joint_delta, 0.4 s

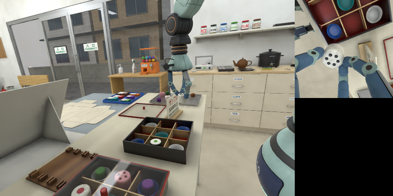R joints 32 12 123 5 39 16, 318 -204 164, -1 0 -100, 61 -79 0, 24, tips 0 -47 147, 6 2 147, -6 2 147. Torso joints 290. Base. Camera 206 392 320, 38 -88 -27, -92 -38 -7

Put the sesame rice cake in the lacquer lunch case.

R378478577493439563497t500508499i487494492m513494492 B500500500
